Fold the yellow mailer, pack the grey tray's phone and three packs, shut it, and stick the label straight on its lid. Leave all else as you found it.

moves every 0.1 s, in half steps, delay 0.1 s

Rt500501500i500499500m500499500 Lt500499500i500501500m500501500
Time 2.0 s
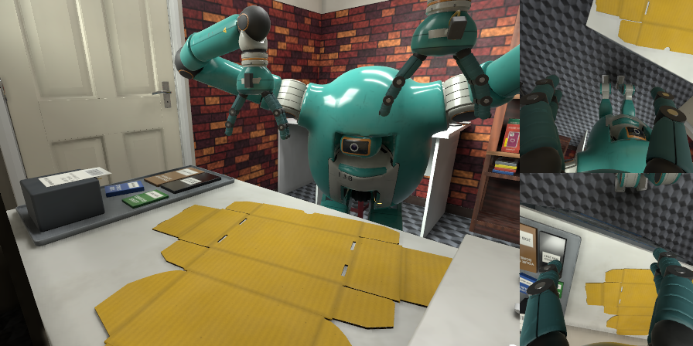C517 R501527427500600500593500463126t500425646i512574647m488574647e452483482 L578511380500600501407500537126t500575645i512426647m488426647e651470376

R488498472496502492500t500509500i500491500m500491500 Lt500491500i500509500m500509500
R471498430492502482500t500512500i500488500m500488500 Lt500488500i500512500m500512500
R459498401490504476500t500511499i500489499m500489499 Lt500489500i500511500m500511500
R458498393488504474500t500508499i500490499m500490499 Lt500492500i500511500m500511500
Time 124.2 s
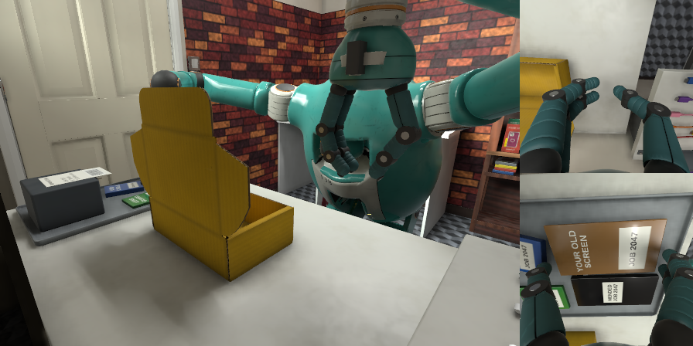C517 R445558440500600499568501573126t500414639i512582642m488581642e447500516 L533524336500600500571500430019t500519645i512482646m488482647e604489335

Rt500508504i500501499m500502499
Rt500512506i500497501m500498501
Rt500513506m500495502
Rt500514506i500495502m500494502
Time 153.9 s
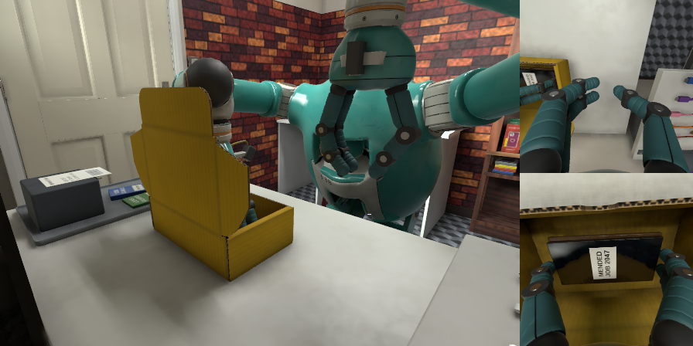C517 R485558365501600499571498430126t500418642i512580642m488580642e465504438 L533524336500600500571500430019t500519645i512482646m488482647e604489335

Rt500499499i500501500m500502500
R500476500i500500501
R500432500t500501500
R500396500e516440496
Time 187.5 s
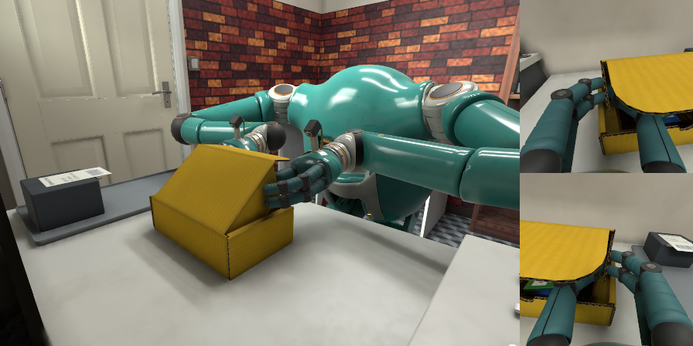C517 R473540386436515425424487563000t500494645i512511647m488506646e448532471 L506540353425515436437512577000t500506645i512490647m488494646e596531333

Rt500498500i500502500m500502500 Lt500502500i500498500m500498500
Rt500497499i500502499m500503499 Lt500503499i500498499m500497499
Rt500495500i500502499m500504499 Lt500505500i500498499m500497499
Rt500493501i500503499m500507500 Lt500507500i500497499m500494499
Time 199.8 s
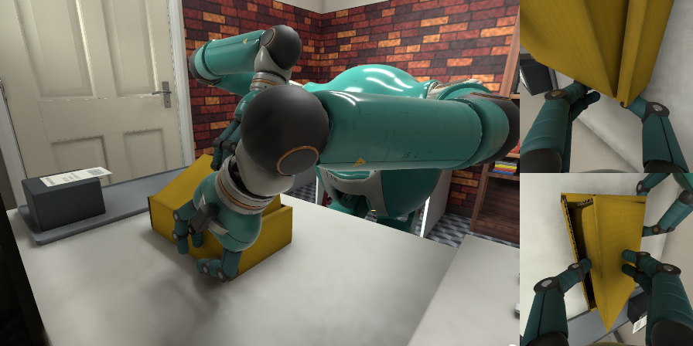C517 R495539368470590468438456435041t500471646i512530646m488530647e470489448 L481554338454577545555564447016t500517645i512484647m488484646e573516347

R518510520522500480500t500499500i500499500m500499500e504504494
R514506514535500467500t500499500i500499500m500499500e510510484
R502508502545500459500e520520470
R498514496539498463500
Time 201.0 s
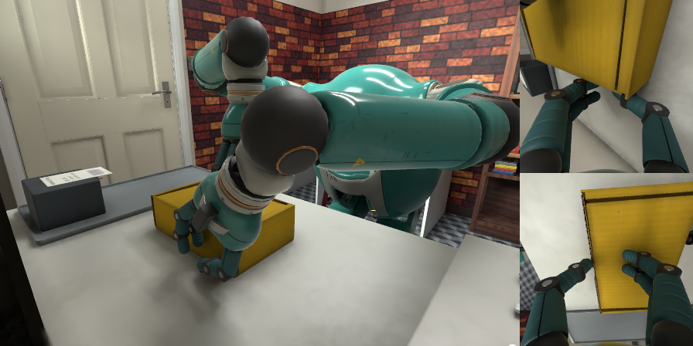C517 R498543371499600499431498428042t500471646i512530646m488530646e474494442 L481554338454577545555564446016t500517645i512484647m488484646e574516347

R494484510502500498500t500505500i500491500m500491500 L506480482
R478444520500500500500i500488500m500488500 L515448458500498500500
R452426531488500512500t500505500m500490500 L524422468
R427450547472498528500t500505500i500495500m500495500e445460585 L530412504
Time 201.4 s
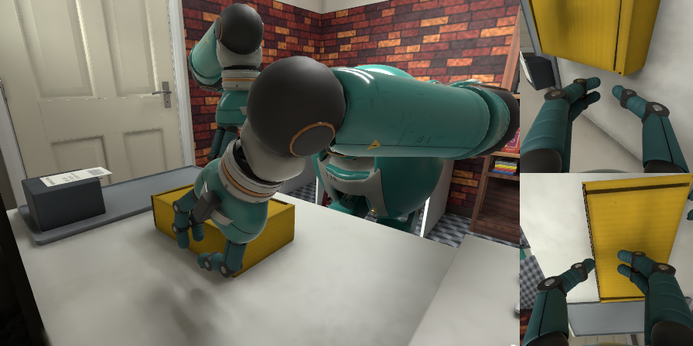C517 R492535375495600495431493428027t500476646i512520646m488520647e471489447 L484545333454577545555564447016t500517645i512484647m488484646e573511347

R409474555463500535500t500503499i500499500 L527414540
R403484557461500537500t500511497i500493498m500493498 L519424568e552468479
R401490557461500537500t500503499i500498499m500498499 L511448562
R403494557461500537500t500508498i500494498m500494498 L506478530
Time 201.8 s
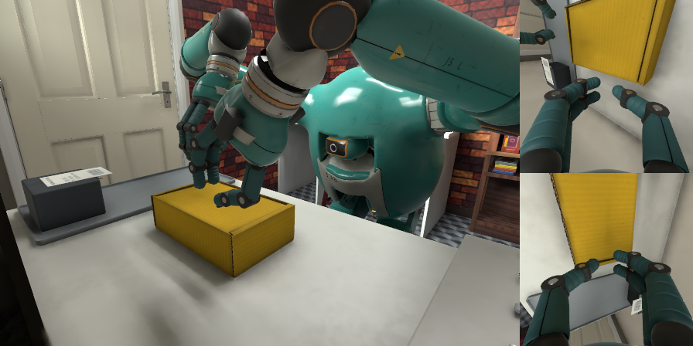C517 R474531385472591471437459434016t500483644i512516646m488516646e460486465 L488530343454577544555564447016t500517645i512484647m488484646e581505343

R403496555461500537500t500497501i500502501m500503501e464512621 L500494506
R403500555463500537500t500496502e472520624
R403502557463500535500e482528622
R401506557461500535500t500498501i500502501e492532624
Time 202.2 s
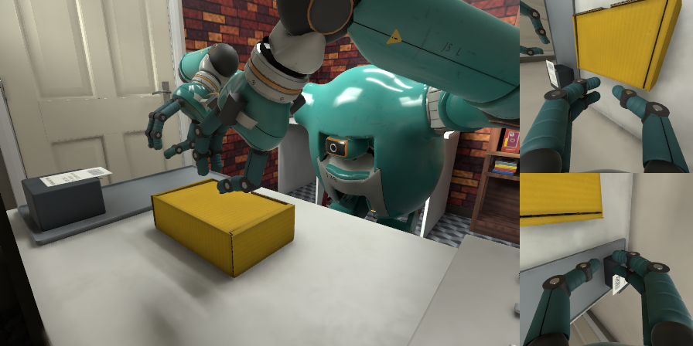C517 R452529396449569448452427451018t500482645i512517646m488517646e452490492 L489528345454577544555564447016t500517645i512484647m488484646e583504343

R399506556461500537500e502532618
R401506555463500537500e510530602
R415518545470500532500
R438536527478498522500
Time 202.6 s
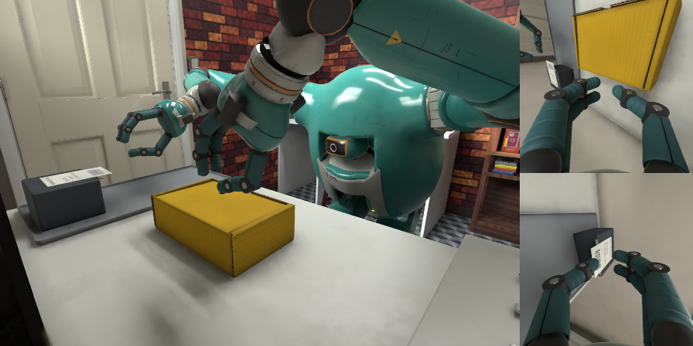C517 R429531408434534432476406476020t500481646i512518647m488518646e452498520 L489528345454577545555564447016t500517645i512484647m488484646e583504343

R462550507488498514500
R478558496
R490546492
R496522496
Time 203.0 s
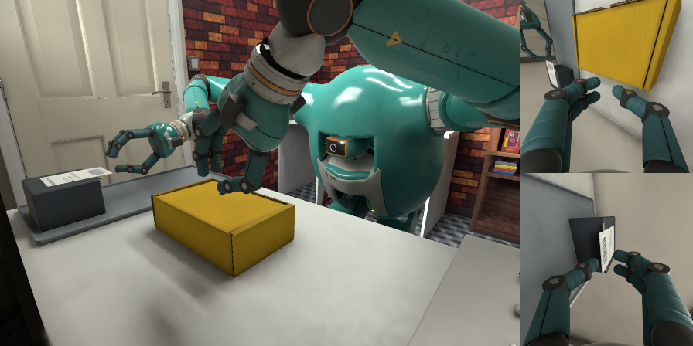C517 R423541409433526430482403481020t500481646i512518647m488518646e452502521 L489528345454577545555564447016t500517645i512484647m488484646e583504343

hold
hold
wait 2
R492502490
R482504480500502500500
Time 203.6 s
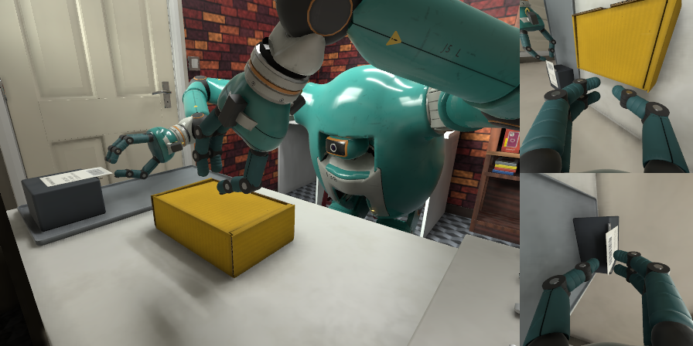C517 R423542409433526430482403481020t500481646i512518647m488518646e451504520 L489528345454577545555564447016t500517645i512484647m488484646e583504343

R478506474
R480506478
R490504488
R496500496
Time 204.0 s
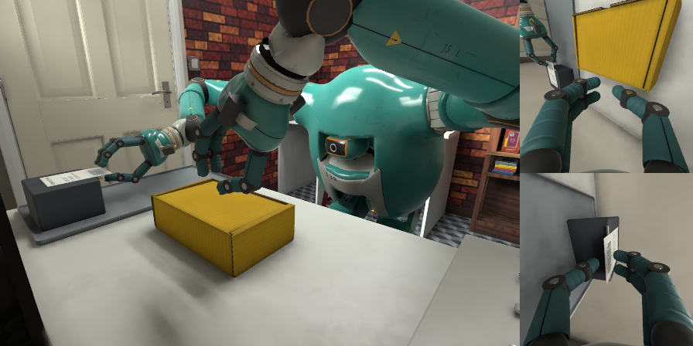C517 R419543404433526431482403481020t500481646i512518647m488518646e450506515 L488528345454577545555564447016t500517645i512484647m488484646e583504343

hold
R500500500t500504500i500496500m500496500
Rt500505500i500495500
Rt500505500i500495500m500496500
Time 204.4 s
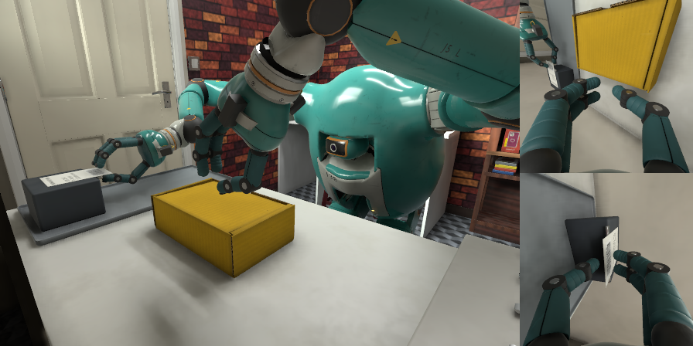C517 R419543403433526431482403481018t500482646i512517647m488517646e450506515 L489528345454577545555564447016t500517645i512484647m488484646e583504343

R500500500t500505500i500495500m500495500
Rt500505500i500495500
Rt500505500i500495500m500495500
Rt500505500i500494500m500495500
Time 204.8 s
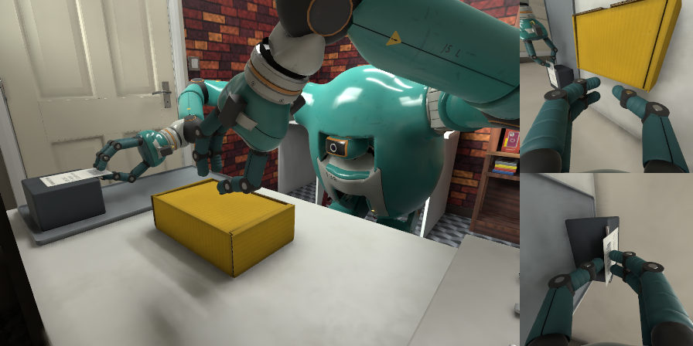C517 R419543403433526431482403481006t500488646i512511647m488512646e450506515 L489528345454577545555564447016t500517645i512484647m488484646e583504343

Rt500505500i500494500m500495500
Ri500499500m500495500
Rt500503498i500497498m500499499
Rt500508495i500493496m500496497
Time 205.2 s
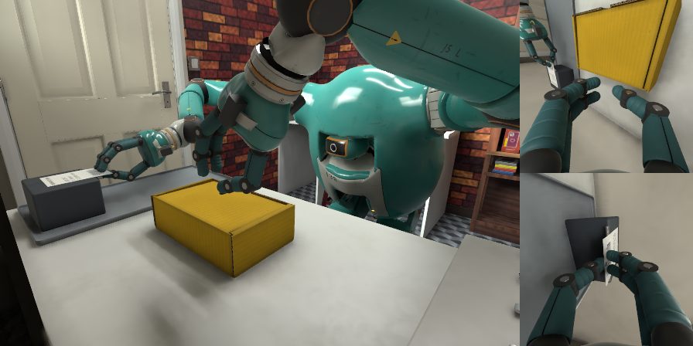C517 R419543403433526431482403481000t500492646i512508648m488508647e450506515 L489528345454577545555564447016t500517645i512484647m488484646e583504343

Rt500512494i500489495m500492496
R500500500t500512494i500489495m500491496
hold
R500500500
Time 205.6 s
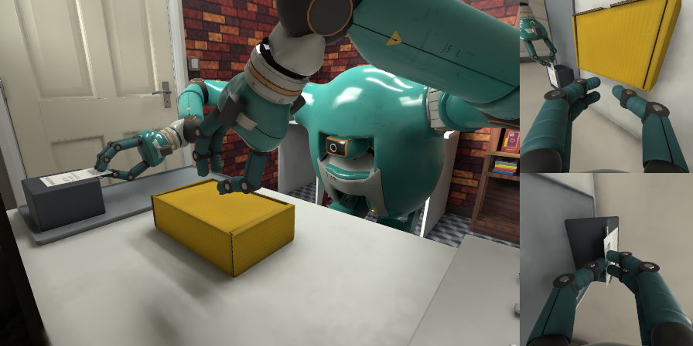C517 R419543403433526431482403481000t500494645i512507647m488507646e450506515 L489528345454577545555564447016t500517645i512484647m488484646e583504343

hold
R500498500
R500494500
R502488502
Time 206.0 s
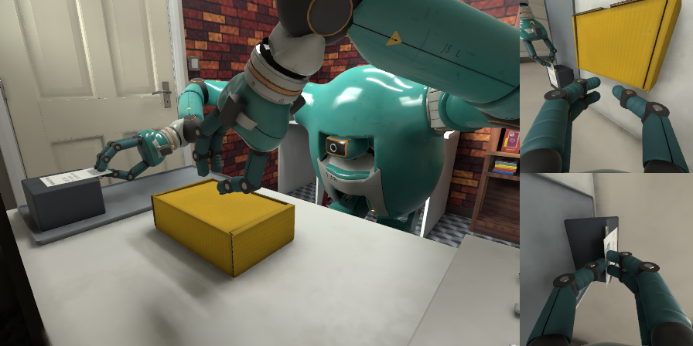C517 R419543403433526431482403481000t500494645i512507647m488507646e450506515 L489528345454577545555564447016t500517645i512484647m488484646e583504343

R502486502
R502484502498500502500
R502476502490500510500
R500468502482500518500e500506504
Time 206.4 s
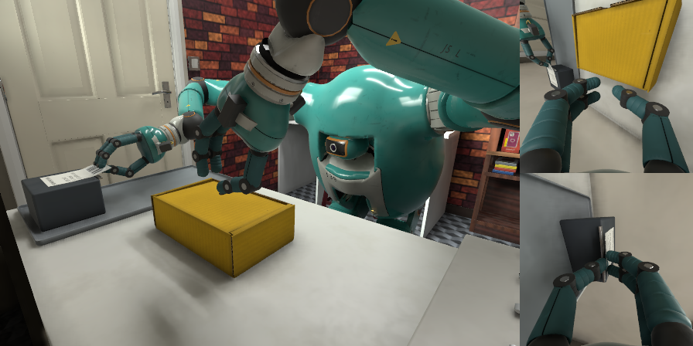C517 R419540403433525431482403482000t500494645i512507646m488507646e450505515 L488528345454577545555564447016t500517645i512484647m488484646e583504343

R500460500480500520500e500504504
R502456500482500518500e500502504
R502470500
hold
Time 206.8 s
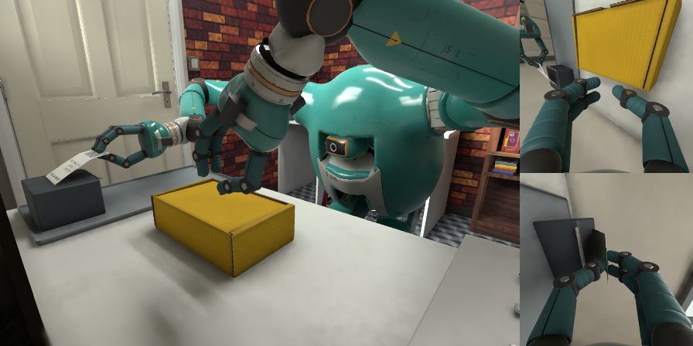C517 R419532403430507429495400495000t500494645i512507646m488507646e450506516 L489529345454577545555564447016t500517645i512484647m488484646e583504343

hold
hold
Re500492496 Le502500500
Re502482492
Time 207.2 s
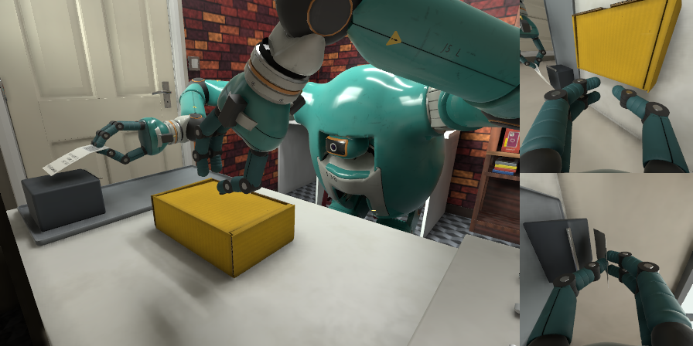C517 R419530403430506429496400496000t500494645i512507646m488507646e450506516 L488528345454577545555564447016t500517645i512484647m488484646e583503343

Re502474490
Re502476492
Re502474492
Re502474490
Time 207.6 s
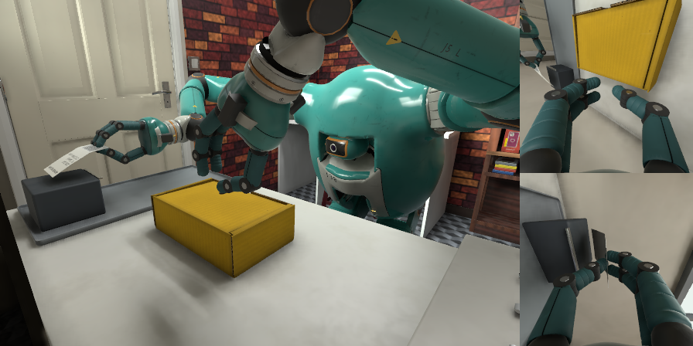C517 R419530403430505429496400496000t500494645i512507646m488507646e451501515 L488528345454577545555564447016t500517645i512484647m488484646e583503343

Re504468484
Re504470486
Re504474486
Re506468484
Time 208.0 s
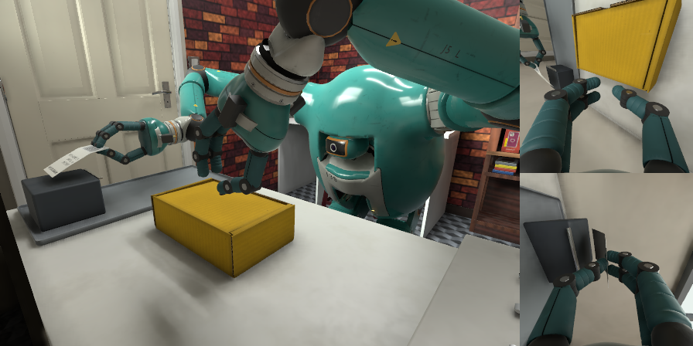C517 R419530403430506429496400496000t500494645i512507646m488507646e451495512 L489529345454577545555564447016t500517645i512484647m488484646e583504343

Re506470482
hold
hold
hold
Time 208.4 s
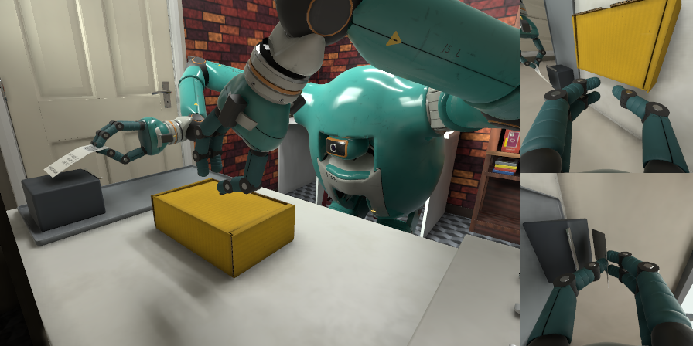C517 R419530403430505429496400496000t500494645i512507646m488507646e452490510 L489528345454577545555564447016t500517645i512484647m488484646e583504343

hold
R548494483502500498500 L484510520
R597488465502500496500 L469516538500498500500
R619486460504500496500 L476512530
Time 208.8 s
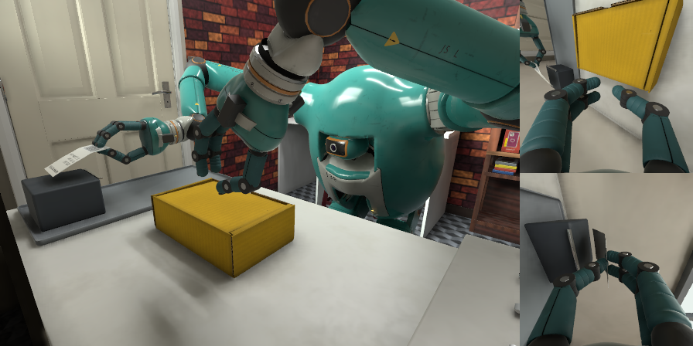C517 R422530402430506429496400495000t500494645i512507646m488507646e452489508 L487529346454577545556564447016t500517645i512484647m488484646e583504343

R617488460506498496500
R619490460506498496500e511478408
R619494460504500494500e520476394
R619494460504500494500e528480388
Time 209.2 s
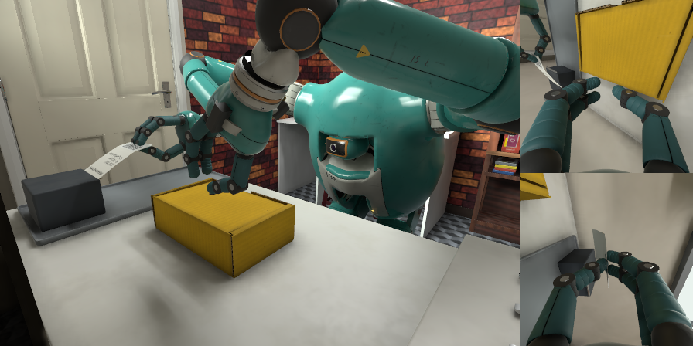C517 R448527394431511428493401492000t500494645i512507646m488507646e453486492 L484531350454577544556564447016t500517645i512484647m488484646e581505344

R617498458504500496500e534488386
R613500458504498496500e552480385
R607506458506500494500e560484391 L500502500
R595516453506500494500e557500401
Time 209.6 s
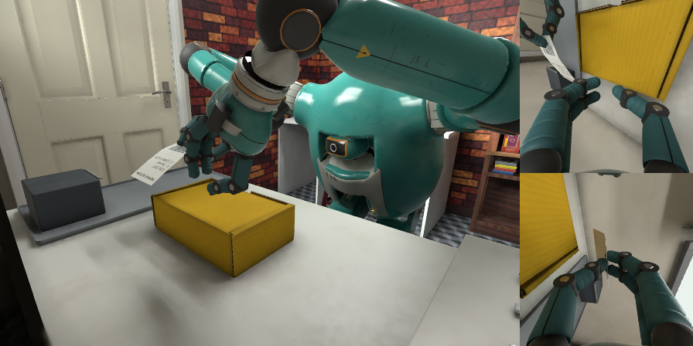C517 R473527385432516428489401488000t500494645i512507646m488507646e461482467 L484531350454577544556564447016t500517645i512484647m488484646e581505344

R573528457506500494500e547516421
R540520473
hold
hold
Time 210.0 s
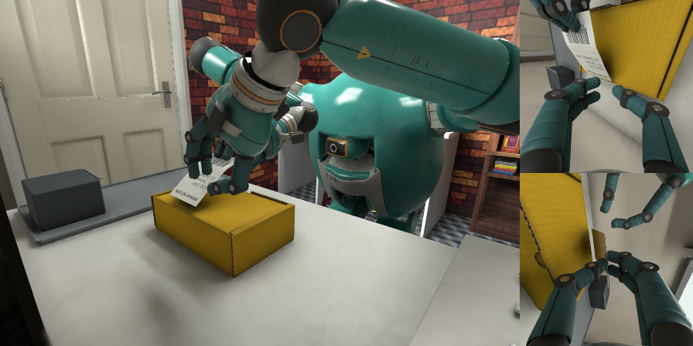C517 R489531377432521429485402485000t500494645i512507646m488507646e471483450 L484531350454577544556564448016t500517645i512484647m488484646e581505343

Rt500509496i500489495m500491496
R500502500 L498500502
R502508502506500494500 L484506518
R504514504512500488500 L469512536
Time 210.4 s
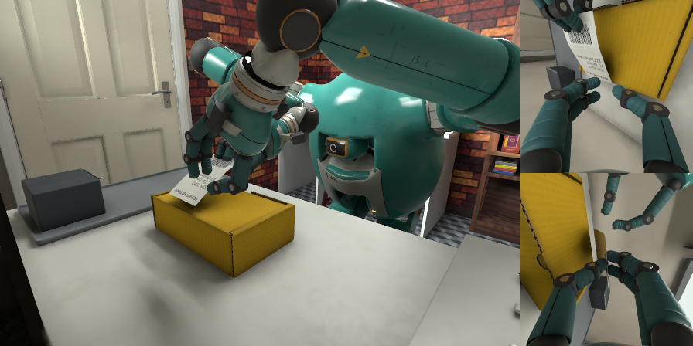C517 R489531377433521429485402485000t500494645i512506646m488507646e471483450 L484531350454577544556564448016t500517645i512484647m488484646e581505344

R504518504514502484500 L461514543
R504518504514502484500 L461514543500502502500
R506518502512502486500 L463514541e474500514
R506516502512502486500e498496504 L465514539
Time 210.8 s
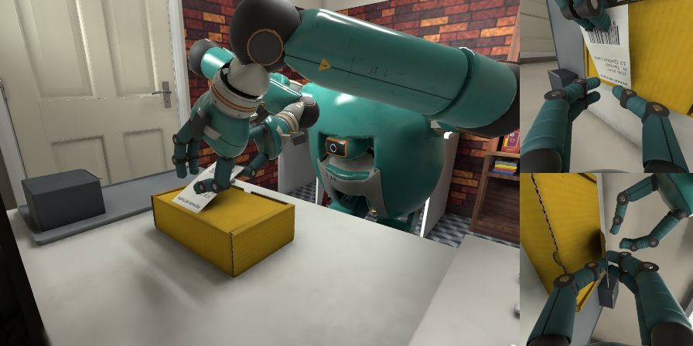C517 R490535378435534433475406476000t500494645i512506646m488507646e469484452 L477533358454577545555564447016t500517645i512484647m488484646e575507346

R504510502 L478514524
L492518508500500500500
R500504500502500500500 L500526500
L500522500
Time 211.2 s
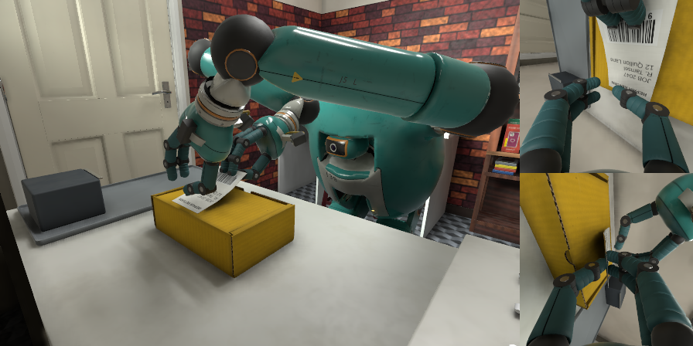C517 R491538378436542435470409471000t500494645i512506646m488507646e469484452 L472537364454577545555564447016t500517645i512484647m488484646e571507348

L500520500
L502520500
L502514500
L500510500t500503502
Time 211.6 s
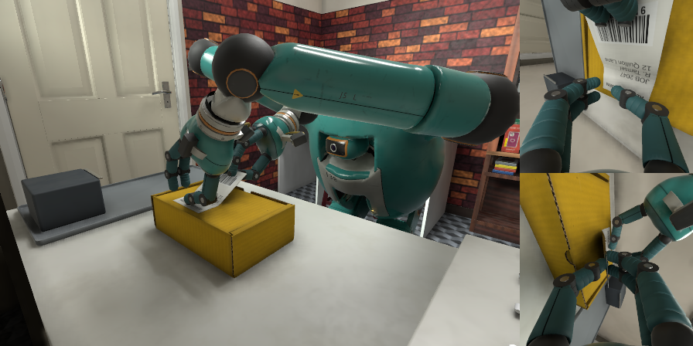C517 R491538378436542435470409471000t500494645i512506646m488507646e469484452 L472541364453576545555565447013t500514644i512484647m488484646e572509348

Lt500505503
Lt500506503
Lt500508503
Lt500509503
Lt500510503
L500508504t500510504
L506508508t500511504
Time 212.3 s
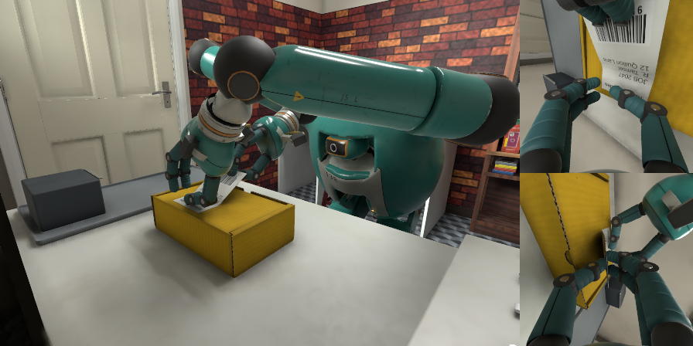C517 R491538378436542435470409471000t500494645i512506646m488507646e469484452 L472541364453576545555565447012t500513644i512484647m488484646e572509348

L512510514t500511504
L516510518t500511504
Rt500507497i500492497m500493497 L518510518t500512504
Rt500503499i500497499m500498499
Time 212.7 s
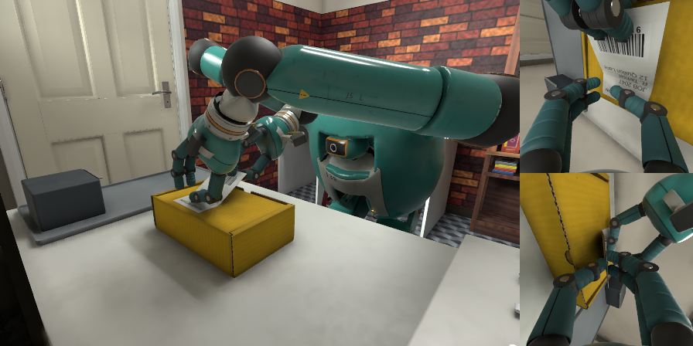C517 R491538378436542435470409471000t500494645i512506646m488507646e469484452 L474541366453576544555565447013t500514645i512484647m488484646e574510346

Rt500499500i500501500m500501500 Lt500513503
Rt500498500i500502500m500502500 L502512502
Rt500496500i500503500m500503500 Lt500513503
Rt500496500i500505500m500505500 Lt500513503
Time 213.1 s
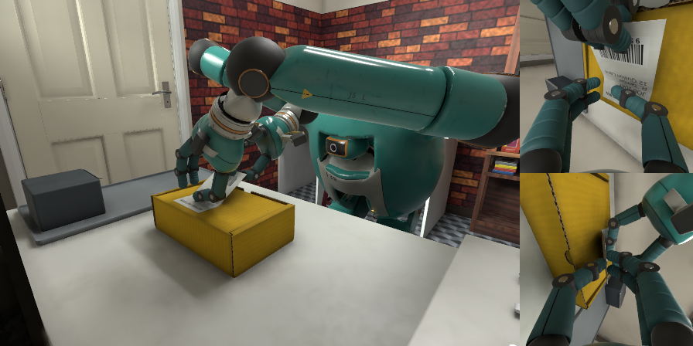C517 R491538378436542435470409471000t500492645i512508647m488508646e469484452 L475541367453576544554565447014t500515645i512484647m488484646e576510346

Rt500490500i500508500m500508500
Rt500489500i500507500 Lt500514504
Rt500490500
Rt500494500m500502501
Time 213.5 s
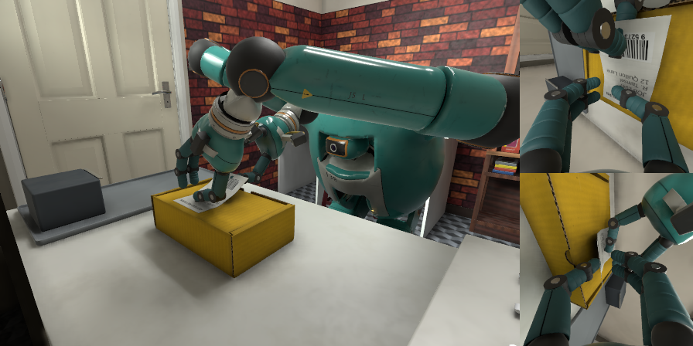C517 R491538378436542435470409471017t500481645i512515647m488515646e469484452 L475541367453576545554565447015t500516645i512484647m488484646e576510346

hold
Rt500499500
Rt500501500 Lt500514503
Rt500502500
